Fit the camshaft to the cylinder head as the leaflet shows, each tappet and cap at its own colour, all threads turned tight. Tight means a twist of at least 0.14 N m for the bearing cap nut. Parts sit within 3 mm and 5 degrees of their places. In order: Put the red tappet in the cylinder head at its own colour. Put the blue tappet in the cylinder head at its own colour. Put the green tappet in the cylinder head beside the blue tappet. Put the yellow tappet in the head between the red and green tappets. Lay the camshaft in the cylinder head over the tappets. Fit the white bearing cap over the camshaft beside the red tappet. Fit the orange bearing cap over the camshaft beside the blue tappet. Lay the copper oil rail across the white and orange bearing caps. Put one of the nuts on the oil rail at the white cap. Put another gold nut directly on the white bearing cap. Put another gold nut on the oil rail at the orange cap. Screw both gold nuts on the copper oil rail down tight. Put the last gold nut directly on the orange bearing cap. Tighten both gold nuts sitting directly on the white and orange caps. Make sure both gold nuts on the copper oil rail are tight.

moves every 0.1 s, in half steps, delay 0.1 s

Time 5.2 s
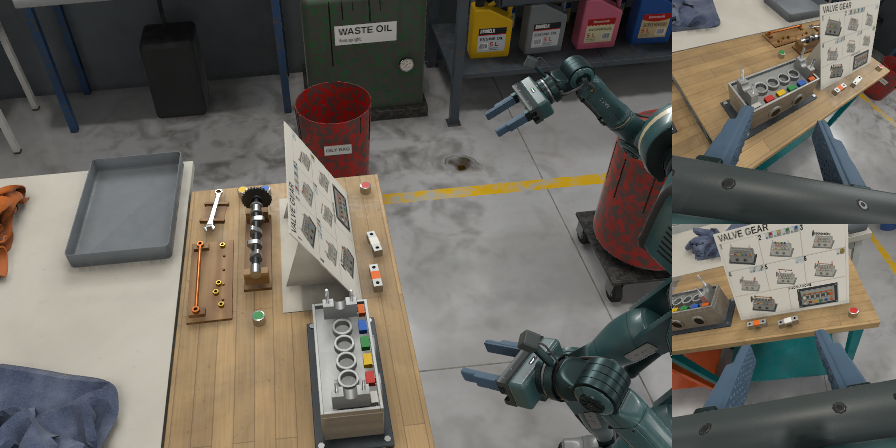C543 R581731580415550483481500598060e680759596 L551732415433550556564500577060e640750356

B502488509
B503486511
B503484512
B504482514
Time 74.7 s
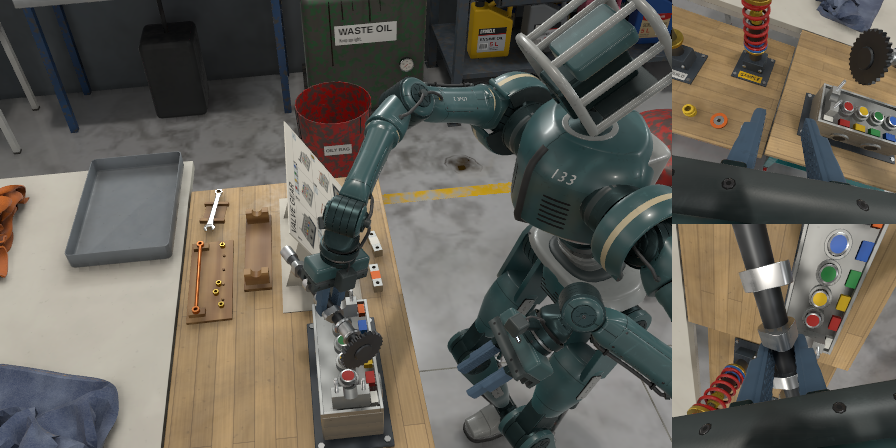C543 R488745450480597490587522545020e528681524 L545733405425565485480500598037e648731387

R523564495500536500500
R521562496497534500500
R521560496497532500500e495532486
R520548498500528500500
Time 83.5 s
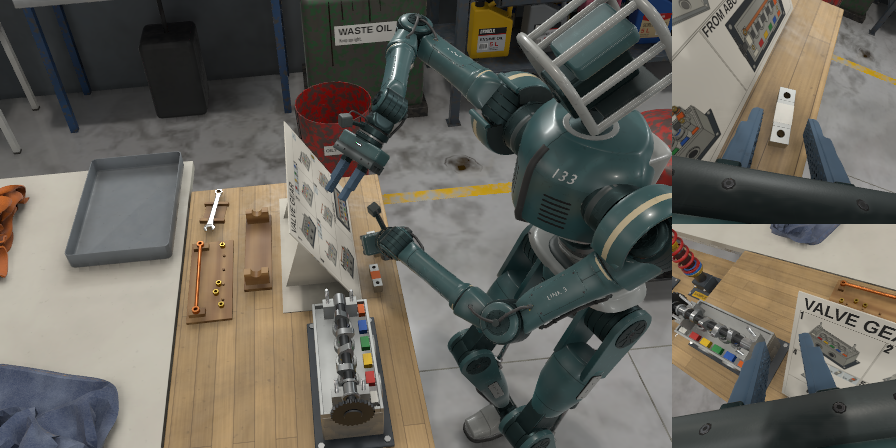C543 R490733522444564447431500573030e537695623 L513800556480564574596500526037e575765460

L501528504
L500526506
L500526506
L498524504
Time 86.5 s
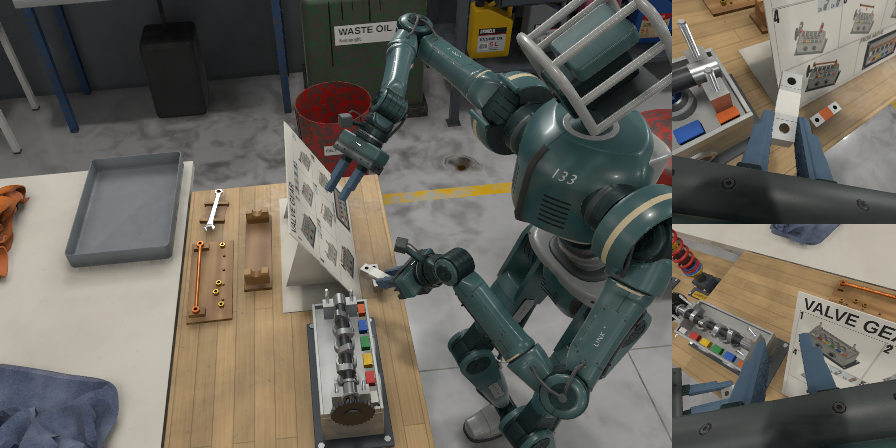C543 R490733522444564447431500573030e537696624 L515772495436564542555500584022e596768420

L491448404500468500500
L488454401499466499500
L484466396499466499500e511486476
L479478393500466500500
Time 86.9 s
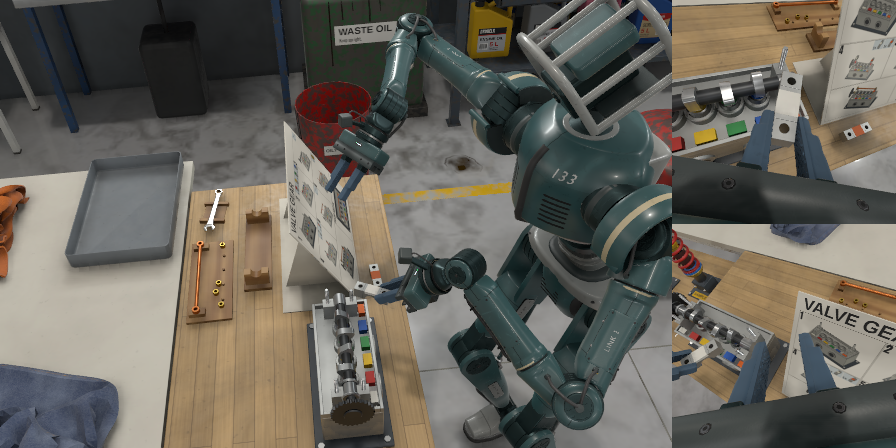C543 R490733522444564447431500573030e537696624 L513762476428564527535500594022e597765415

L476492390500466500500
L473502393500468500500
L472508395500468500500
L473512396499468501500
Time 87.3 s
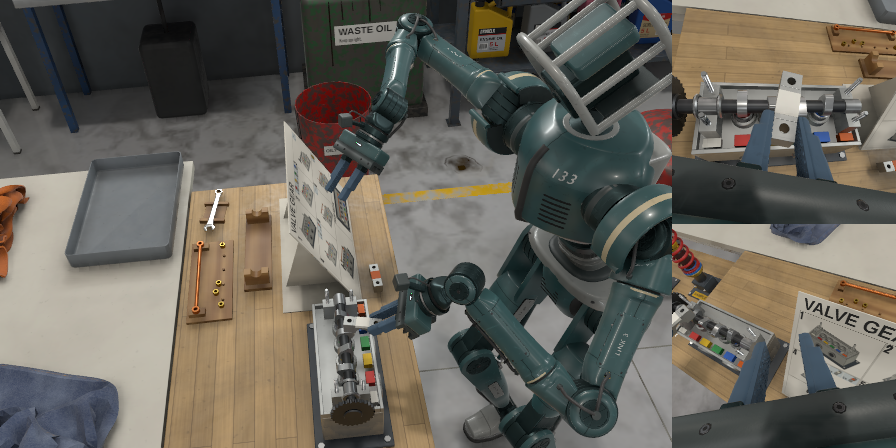C543 R490733522444564447431500573030e537695623 L507759453424564509511500599022e601763410

L477512415499474501500
L483508433500480500500
L490504466500490500500
hold
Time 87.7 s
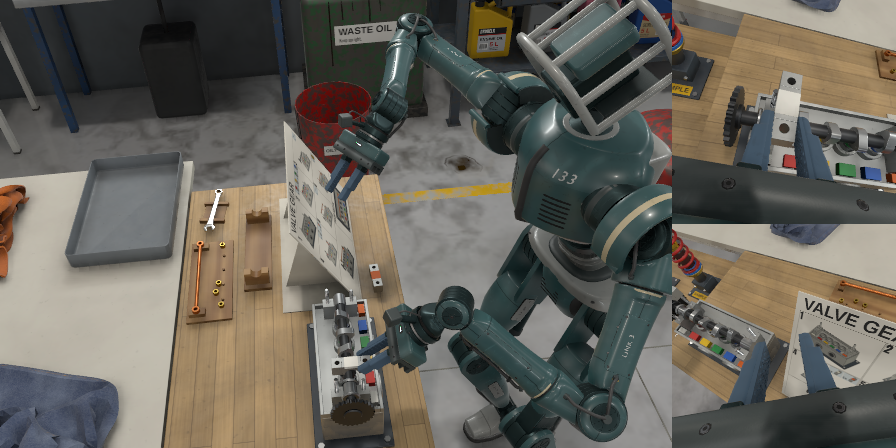C543 R490733522444564447431500573030e537695623 L502762433424564493490500600022e603761407

L500500500
hold
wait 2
L499504501500500503500
L497510500
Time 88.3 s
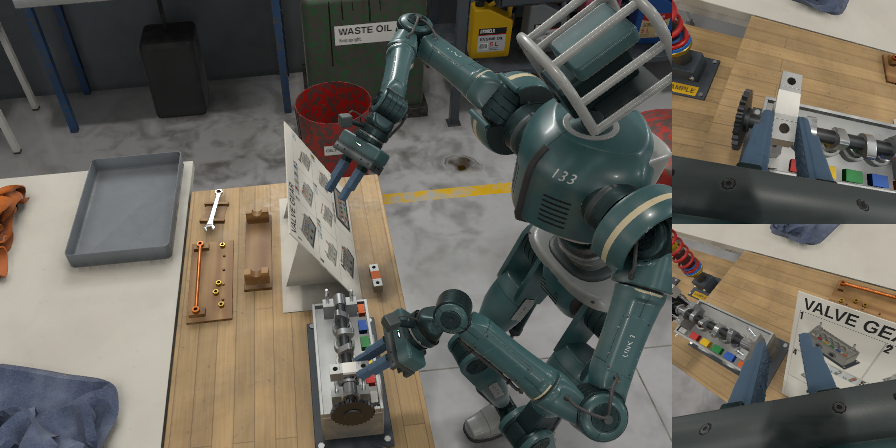C543 R490733522444564447431500573030e537695623 L502762433424564492490500600022e603761407

L499518499500498503500
L500522500
L500524500
L500522500
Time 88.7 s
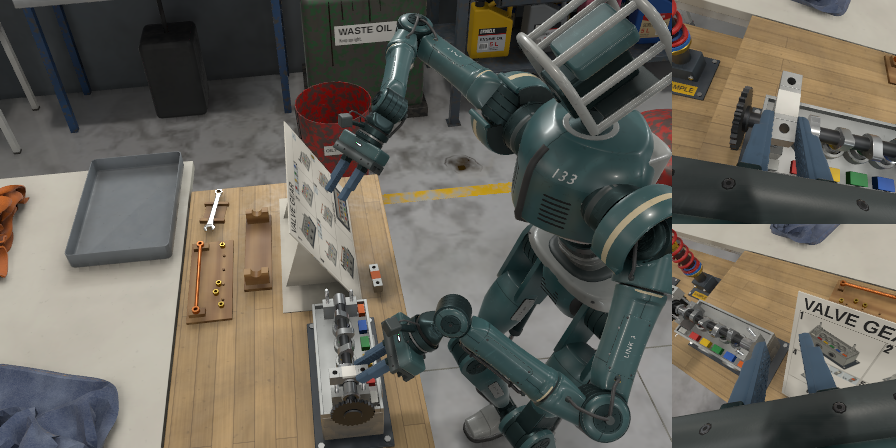C543 R490733522444564447431500573030e537695623 L501766433423563492489500599022e605764408

L500514500
L500504500
hold
hold
L500512500
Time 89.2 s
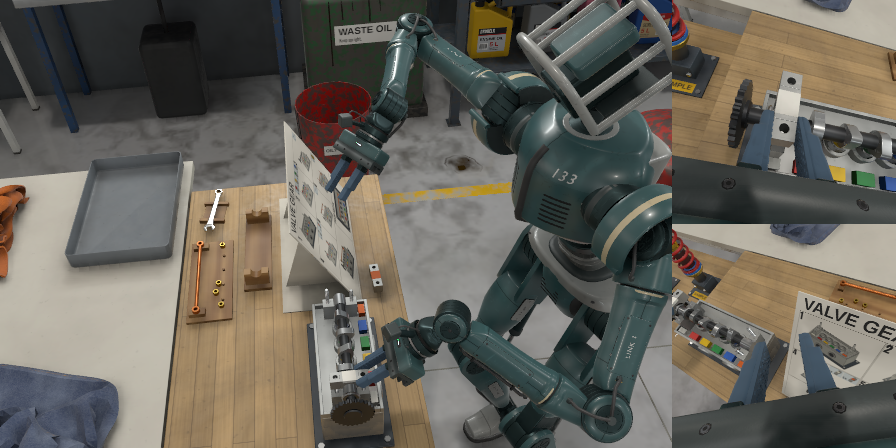C543 R490733522444564447431500573030e537695623 L501769433423563492489500599022e606764409

L500526500
L500534500
L500532500
L501518499
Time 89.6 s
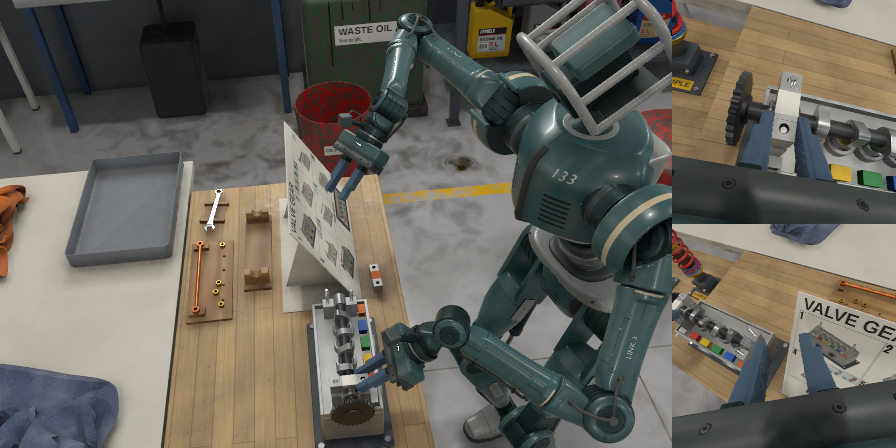C543 R490733522444564447431500573030e537695623 L501774433423563492489500599022e608766410

hold
hold
L500504500499500499510
L500504500499500499508
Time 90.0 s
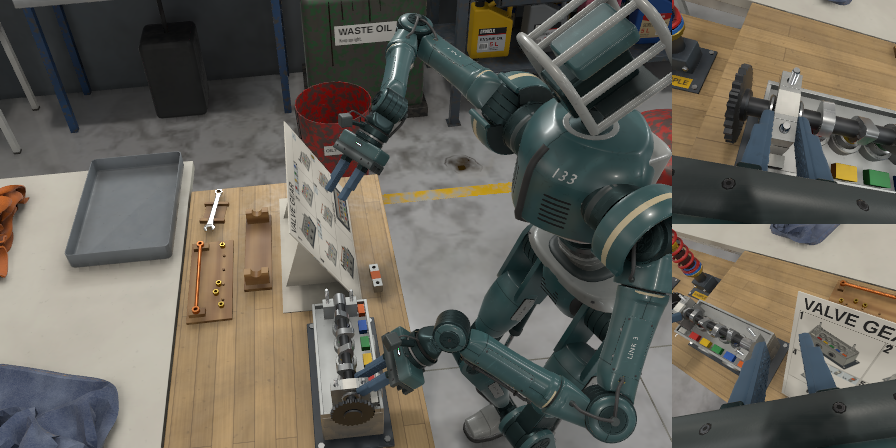C543 R490733522444564447431500573030e537695623 L501775433422563492489500599023e609766410

hold
hold
hold
hold
L504484502
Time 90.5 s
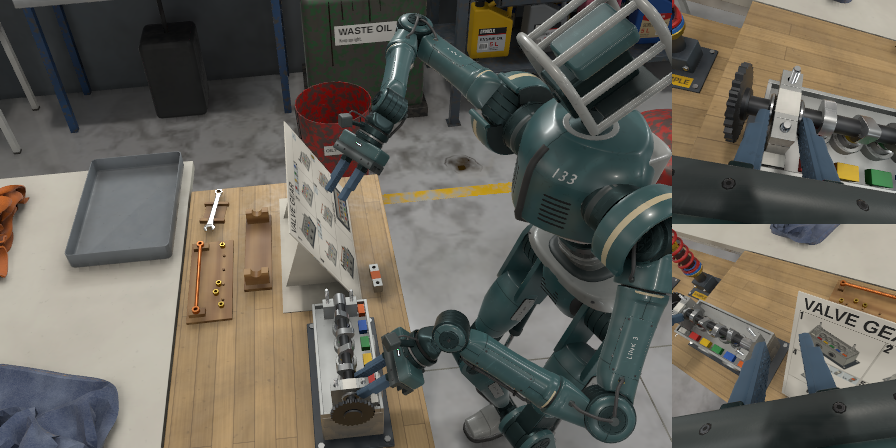C543 R490733522444564447431500573030e537695623 L501776433423563492489500599030e609766410

L507466502
L510454502
L516450496
L537448478500504500500
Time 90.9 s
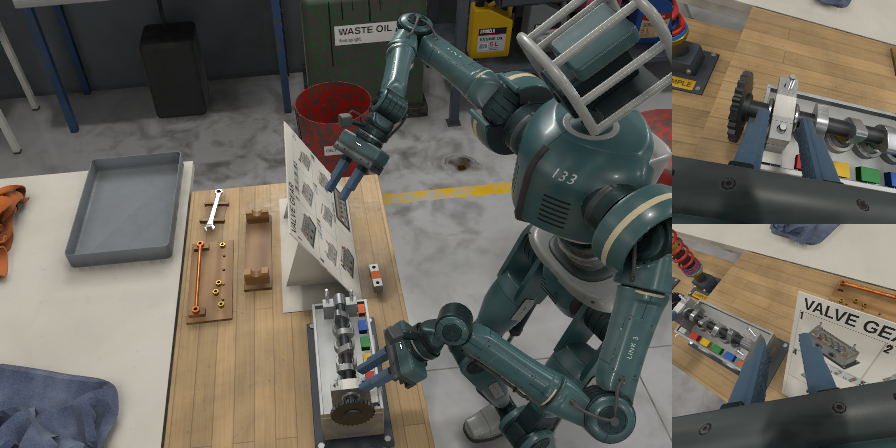C543 R490733522444564447431500573030e537695623 L503770433423563492489500599030e608765408

L563448459500506500500
L578446448500508500500
L579444447501508499500
L578444445501508499500
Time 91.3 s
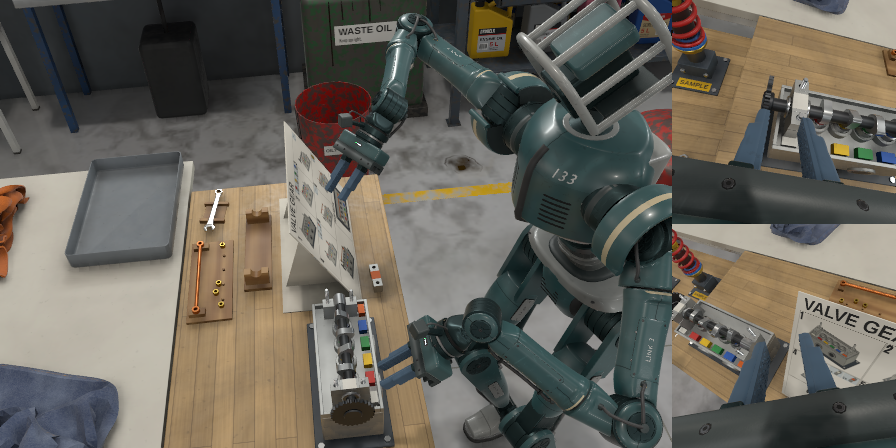C543 R490733522444564447431500573030e537695623 L514758425423563494493500600030e617759400

L581444446500506500500
L579444447500506500500
L578444448500508500500
L572448451500508500500
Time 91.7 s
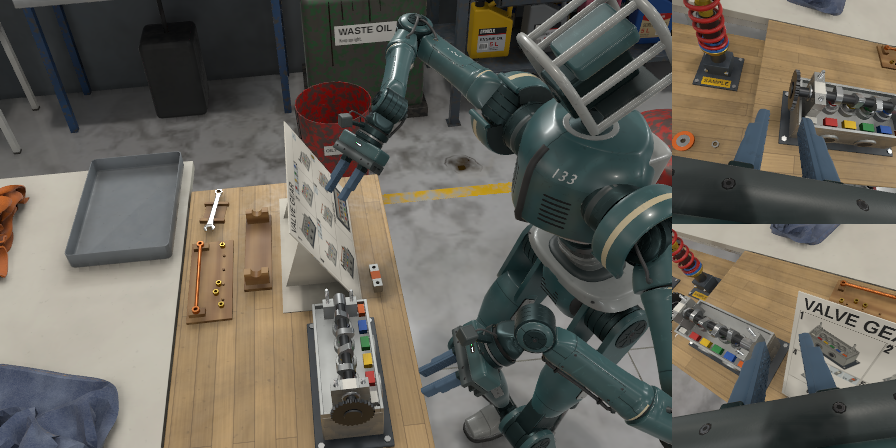C543 R490733522444564447431500573030e537696624 L532746414423564498498500600030e636745390

L566452456500506500500e578448501
L559458463501506499500e546500514
L552464465
L536478474500502500500
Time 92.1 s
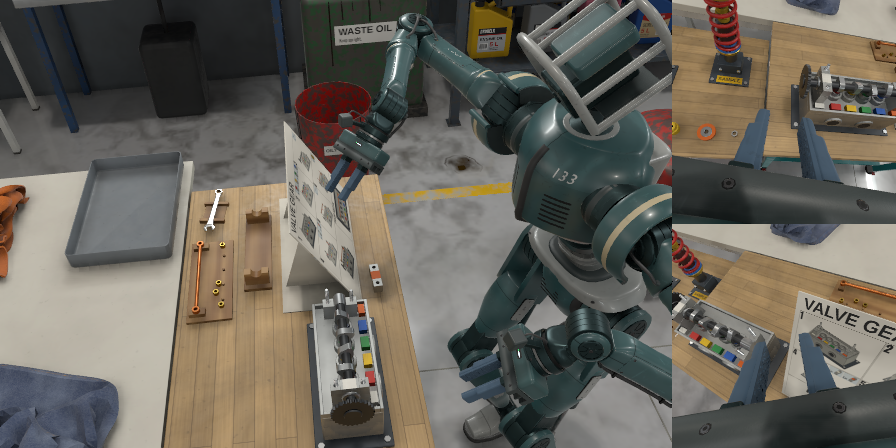C543 R490733522444564447431500573030e537696624 L546736404423564503503500600030e653736390

L516492488
hold
hold
hold
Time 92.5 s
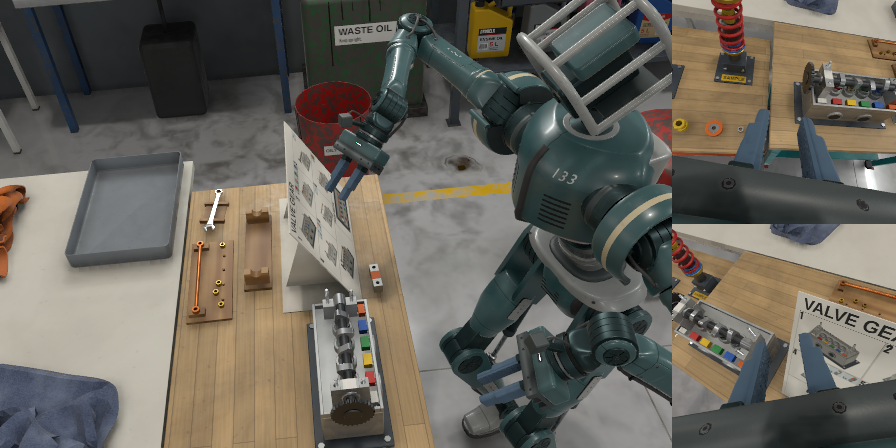C543 R490733522444564447431500573030e537695624 L550733401423564503505500600030e655739391

hold
B501499501
B504495508
B509488519
B515481531
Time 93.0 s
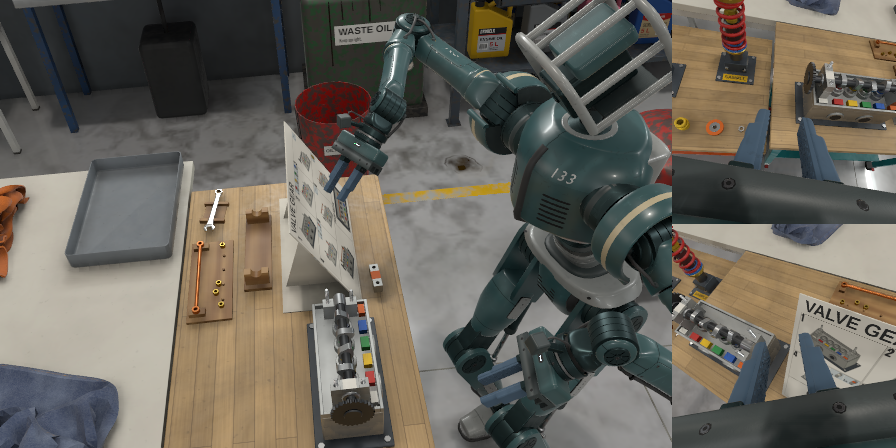C543 R488733521445564447430500572030e536695623 L551733400423564502503500600030e655739392

B520475541
B524471548
B525470551
B525470551
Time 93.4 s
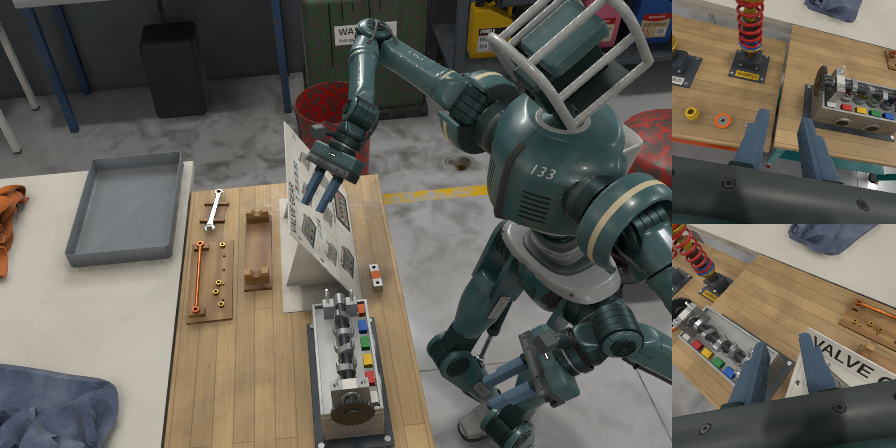C543 R476733510452564440422500562030e513695619 L553733399424564492490500599030e658739403

B523472546
B519476539
B514482530
B508490517
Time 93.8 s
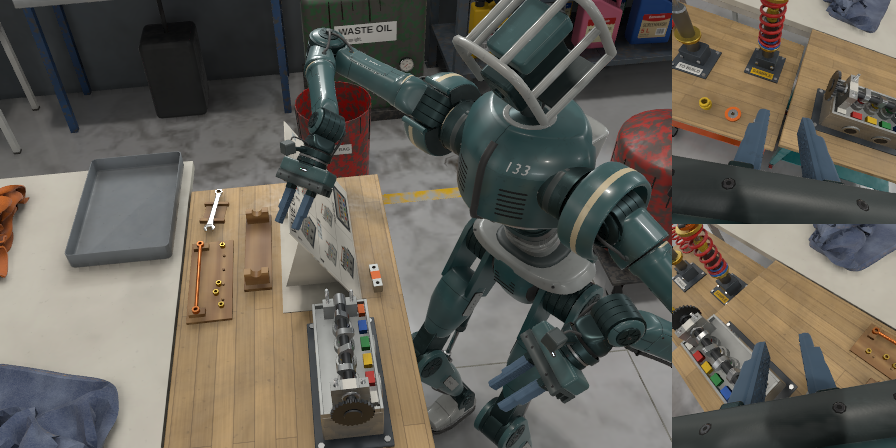C543 R464733497461565434414500551030e481695608 L556733398426564482476500597030e660739418

hold
hold
hold
hold
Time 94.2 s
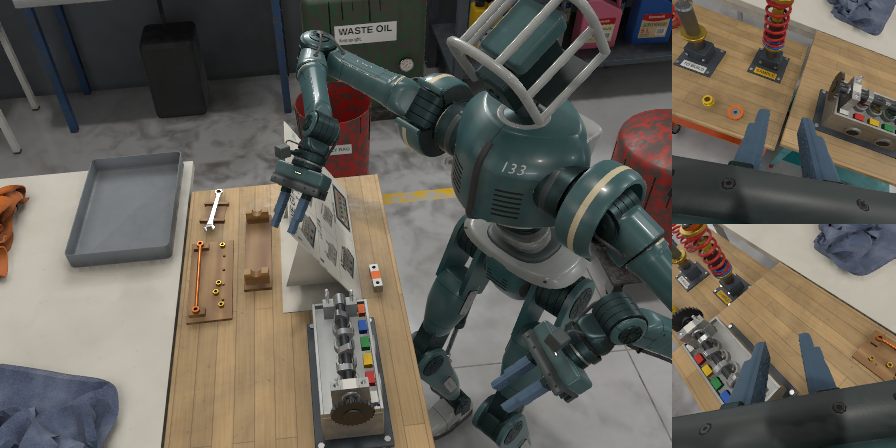C543 R464733496462564434413500550030e480695607 L557733397426564481475500597030e660739419

hold
hold
hold
L484510526500508500521
L465522553499516499500
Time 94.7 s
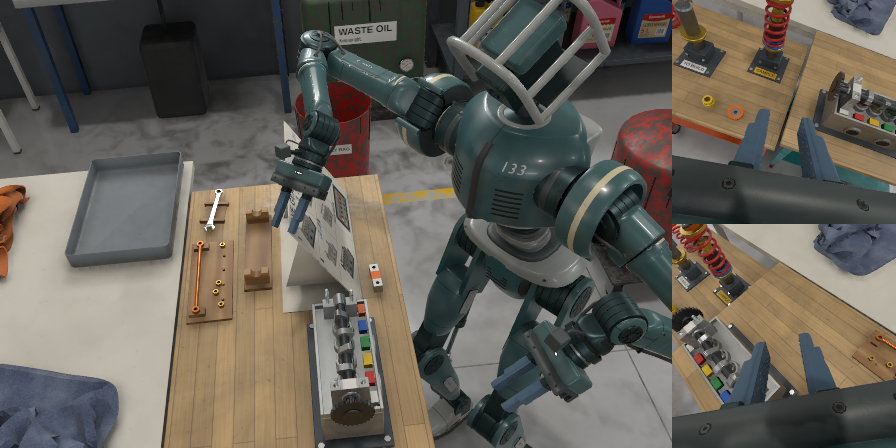C543 R464733496462564434413500550030e480695607 L557733398425564481476500597030e659739419

L453530572500522497500
L445534582500526497500
L444536586500528497500e465496475
L445536588500530497500e443534477
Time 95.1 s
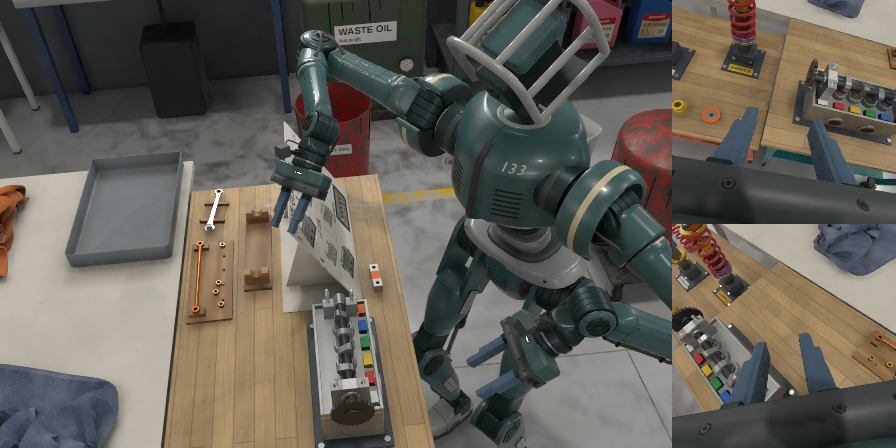C543 R464733496462564434413500550030e480695607 L546740414425566494493501600051e655735414

L444530592501530499500e421554481
L445524593501530499500
L446512598500530497500
L451498599500530497500
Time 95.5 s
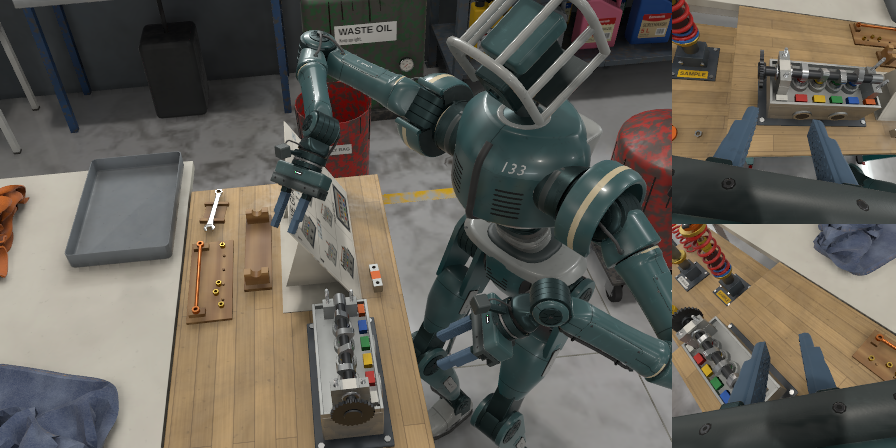C543 R464733496462564434413500550030e480695607 L536746432426566509512500599051e642744411

L456482599500530497500
L462472597500530497500
L465464597499530499500
L463460598499528499500
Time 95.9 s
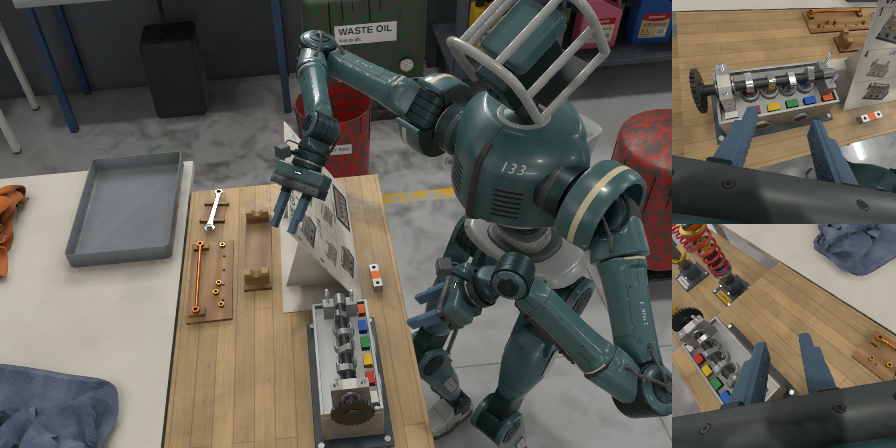C543 R464733496462564434413500550030e480695607 L527743453431568524534500594051e618749410

L465460597500528497500
L466466595500530497500
L469484598500532497500
L472508598499534499500e420506540
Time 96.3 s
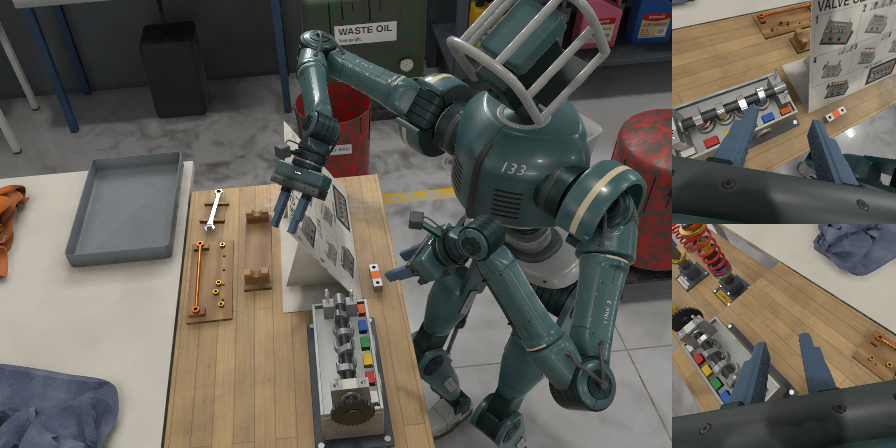C543 R464733496462564434413500550030e480695607 L519734477441570540556500583051e587745414

L476538589500534500500
L484564579500534500500
L490582568499530499500
L491588558499528499500
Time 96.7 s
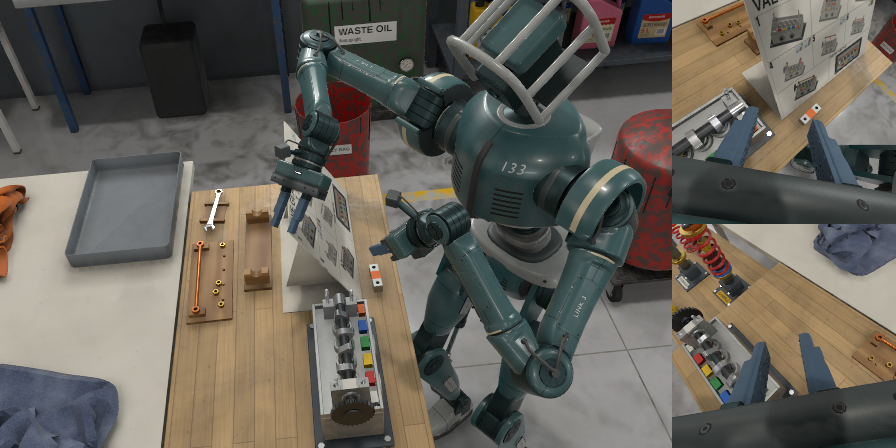C543 R464733496462564434413500550030e480695607 L515744495453571552575501566051e580752422

L494592555499528499500
L496592554497528500500
L496592554497526500500
L494590555499526499500
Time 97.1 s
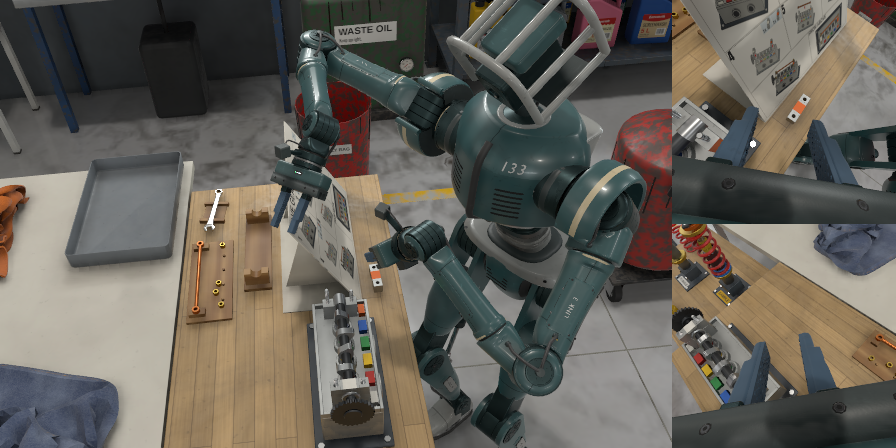C543 R464733496462564434413500550030e480695607 L514762506464573559586501551051e580758427

L494592555499528499500
L496590554499528499500
L496590554499528499500
L496584551499526499500
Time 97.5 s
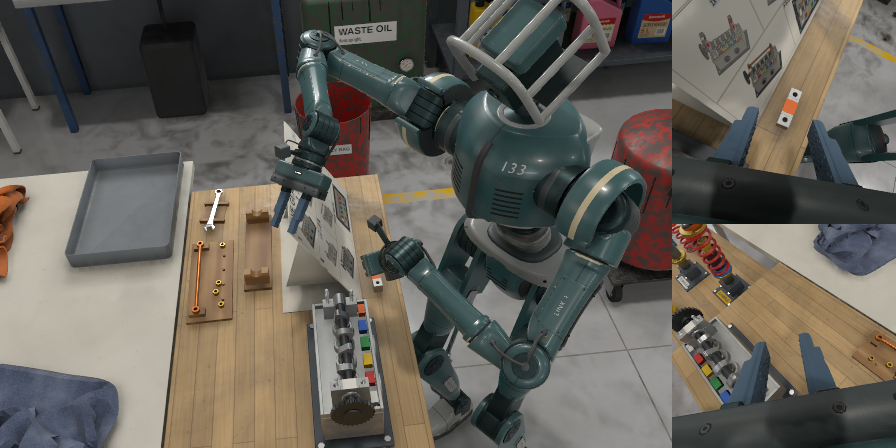C543 R464733496462564434413500550030e480695607 L513781518478574564595500532051e578764435

L497570541499520501500
L498552530499514501500
L498528516500508500500
hold
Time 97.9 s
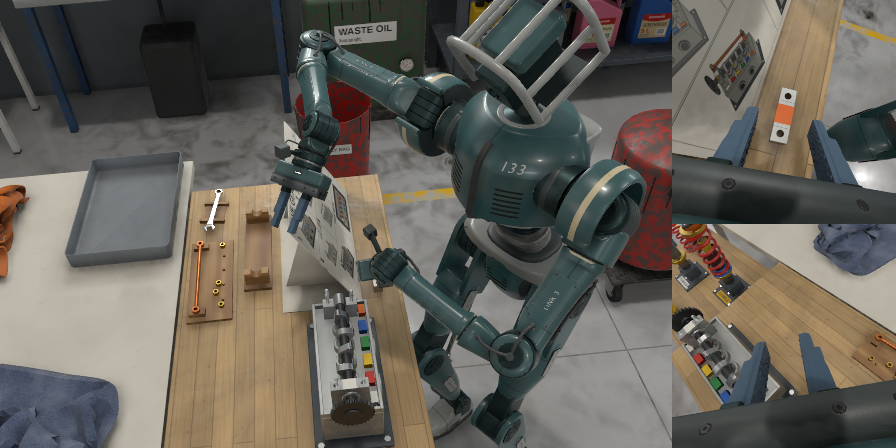C543 R464733496462564434413500550030e480695607 L512798528489574566599500516051e575767443

hold
hold
hold
L501526504500500500484
L504548507500502500500
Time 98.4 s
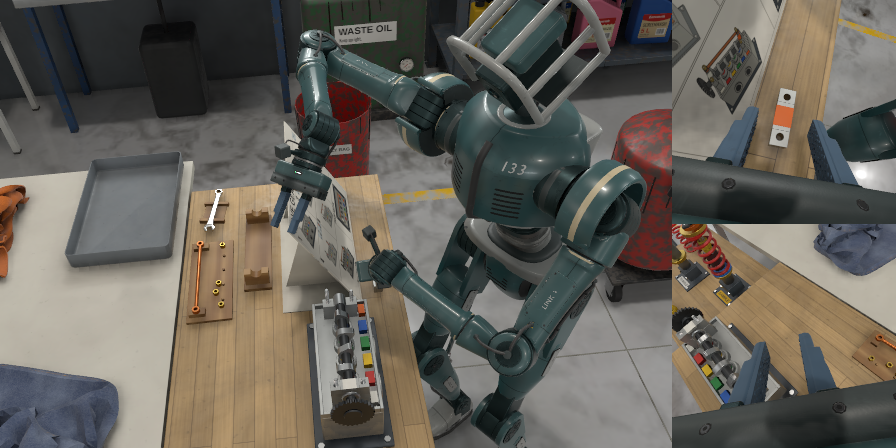C543 R464733496462564434413500550030e480695607 L512798528490574566599500515051e575767444

L504546507
L501534507
L500526506
L498522504
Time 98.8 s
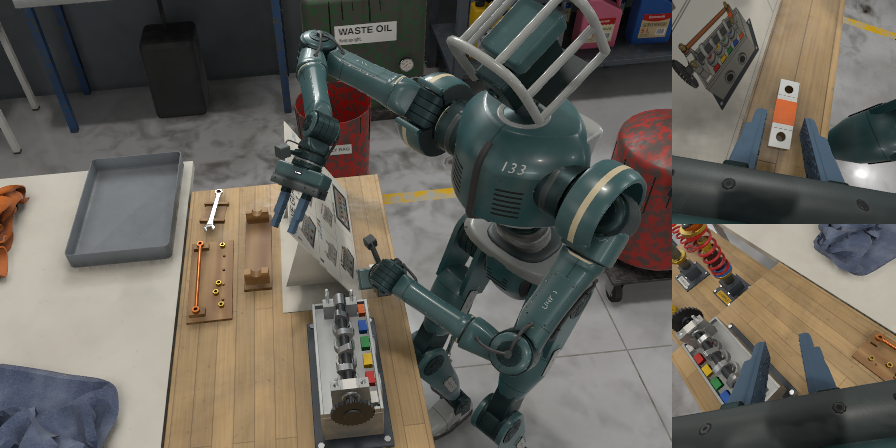C543 R464733496462564434413500550030e480695607 L513807529490574566599500514035e576769446

L500514503
hold
L500500500
hold
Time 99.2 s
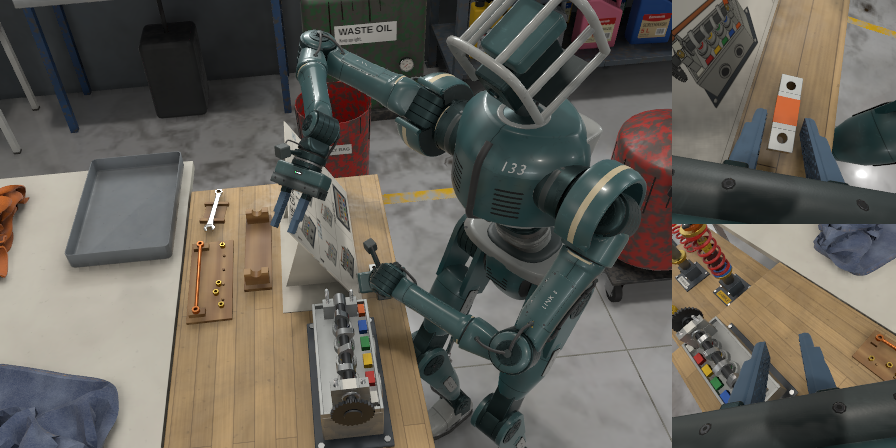C543 R464733496462564434413500550030e480695607 L513810530490574566599500514035e577770447

L500500500499500499466
L500500500
hold
hold
hold
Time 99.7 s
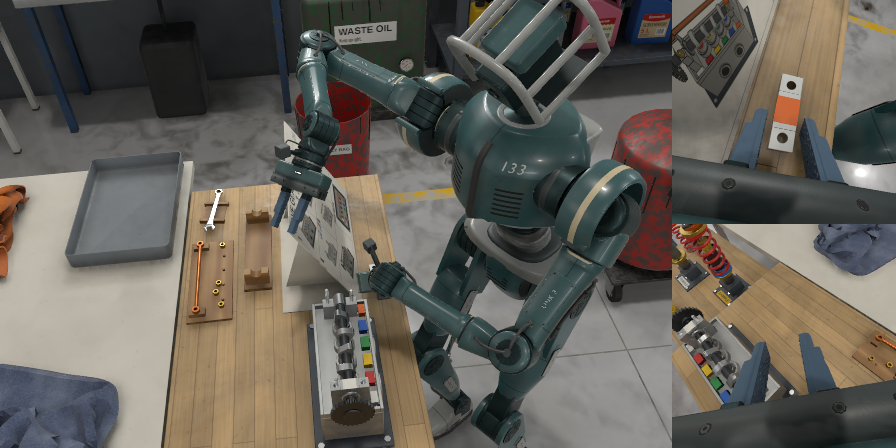C543 R464733496462564434413500550030e480695607 L513810530491575566599500514030e577770447

hold
hold
hold
L500480500e500502500
L500456500
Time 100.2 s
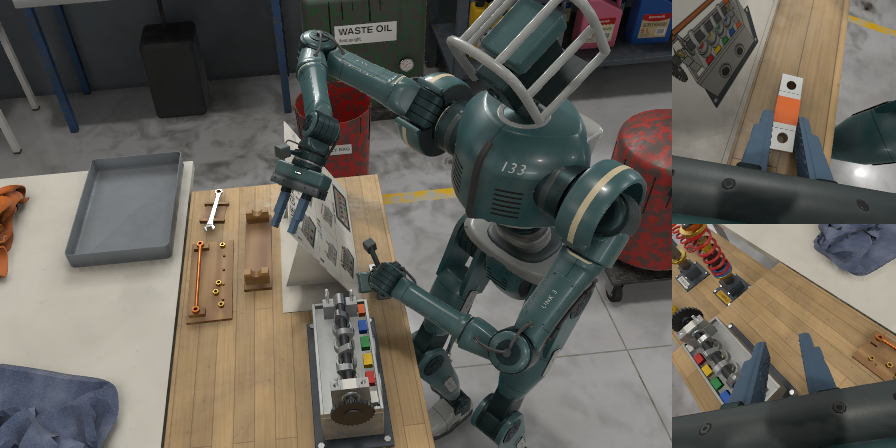C543 R464733496462564434413500550030e480695607 L513810530491575566599500514022e577770447

L507426499501498501500
L513404496501496501500
L517394492500494500500
L517392492499494499500
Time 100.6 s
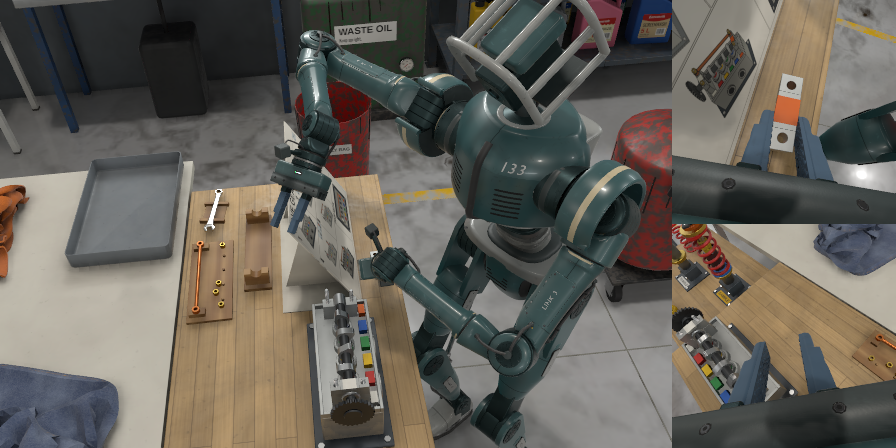C543 R464733496462564434413500550030e480695607 L514795530489574566599500516022e575767444

L517392492500494500500
L516392491500494500500e476470487
L509400478501494499500
L501410466501490499500
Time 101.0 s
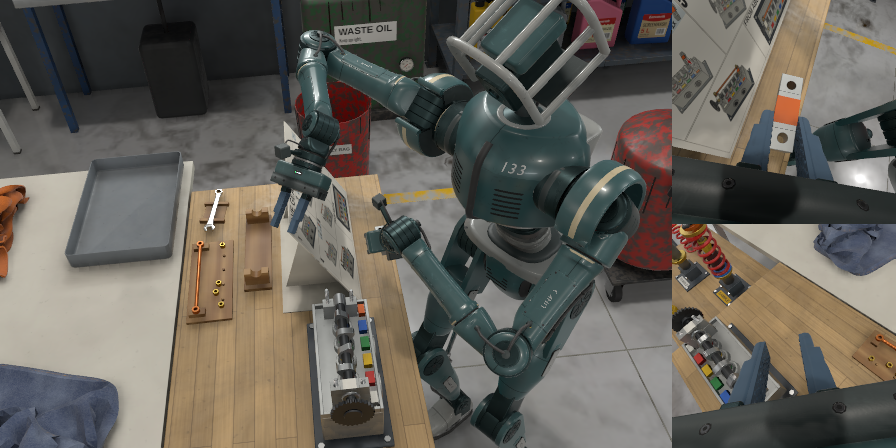C543 R464733496462564434413500550030e480696607 L518772527485575565598500521022e571761439

L494440464500478500500
L491468473500468500500
L488482476500464500500
L485484473500462500500
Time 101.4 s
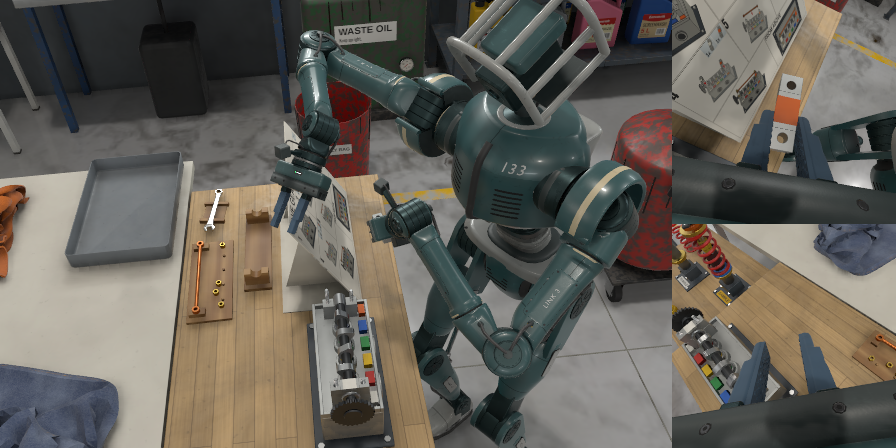C543 R464733496462564434413500550030e480696607 L517758520476575562593500536022e569756435

L484484468500462500500
L484486466500462500500e509504495
L484490463500462500500
L484492463500462500500
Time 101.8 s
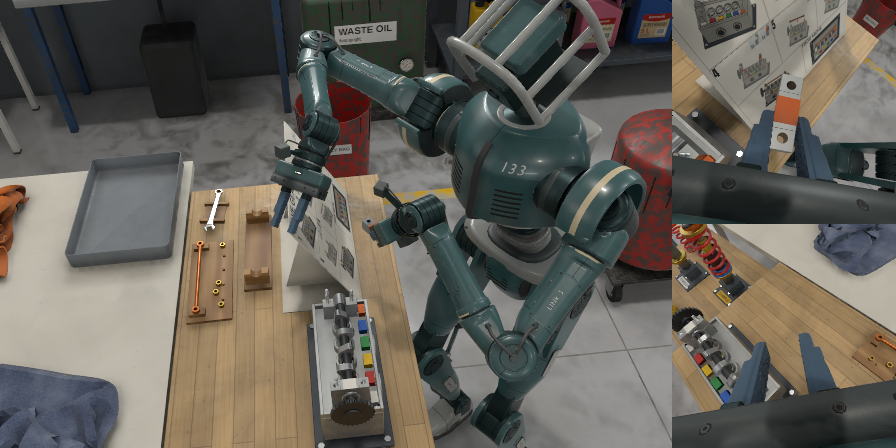C543 R464733496462564434413500550030e480696607 L513755513457574552577500564022e571756432

L483492461500462500500
L481492460500464500500
L483494459499464499500
L483494459499462499500
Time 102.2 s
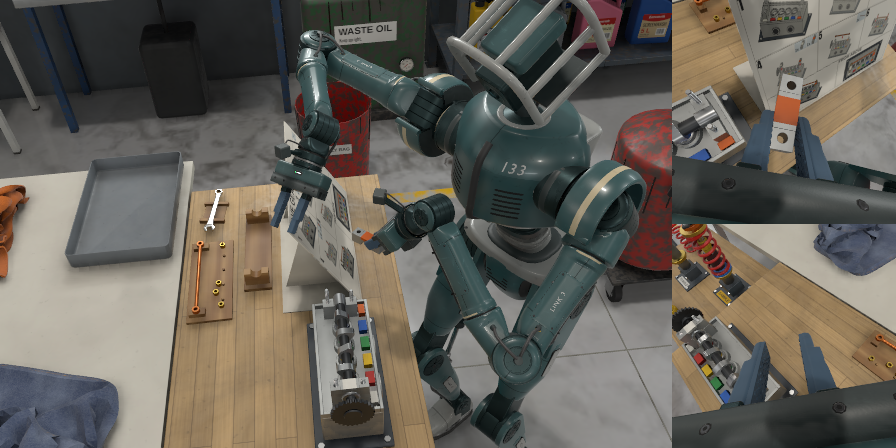C543 R464733496462564434413500550030e480696607 L510753506446574540559500581022e572755431

L484496463499462501500
L484496466499462501500
L485498467500462500500
L487498469500462500500e487488504
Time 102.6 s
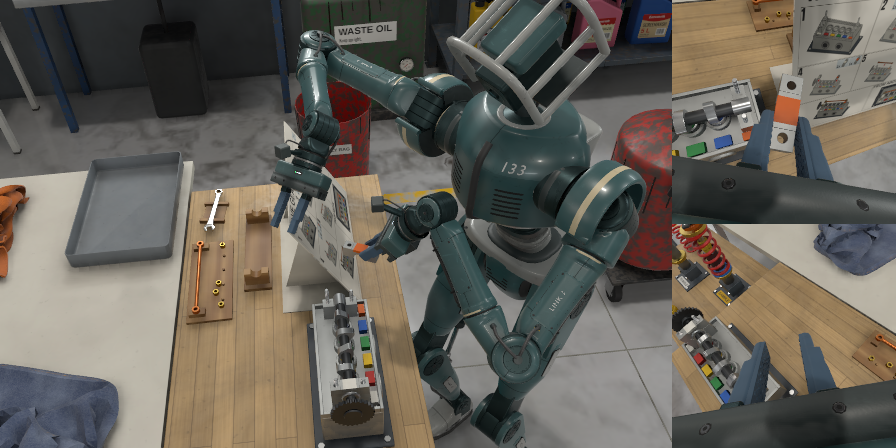C543 R464733496462564434413500550030e480696607 L506752497437574523534500594022e571754431

L487498471499464499500e483470491
L485502473499464499500e481454483
L471518470500466500500e486454477
L460534469500472500500e493474487
